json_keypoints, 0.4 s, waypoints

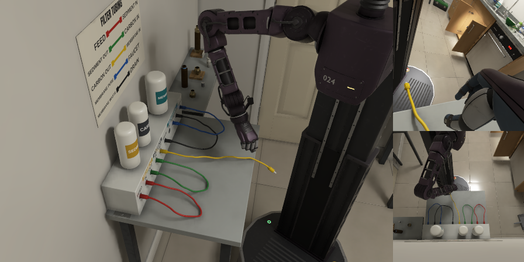R 146 -242 930, -11 -6 -99, 28 96 -9, 16, tips 13 19 104, 13 60 105, 6 36 63, -8 34 55, -18 33 50. Base. Camera 984 239 1851, -56 -49 -67, -66 75 0
{"arm": {"points": [159.3, -234.8, 1049.2, 141.5, -259.4, 931.6, 151.5, -224.5, 928.5], "thumb": [12.9, 19.2, 104.4], "index": [12.9, 60.1, 105.2], "middle": [5.7, 36.4, 62.6], "ring": [-8.4, 34.0, 55.2], "little": [-18.0, 32.5, 49.9]}, "base": [0.0, 0.0, 0.000]}

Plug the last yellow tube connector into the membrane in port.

{"arm": {"points": [95.5, -214.0, 1033.6, 81.2, -230.5, 914.3, 106.0, -204.0, 913.1], "thumb": [12.8, 19.3, 104.4], "index": [12.3, 60.4, 105.1], "middle": [5.6, 36.4, 62.8], "ring": [-8.6, 33.4, 55.0], "little": [-17.4, 32.7, 49.4]}}
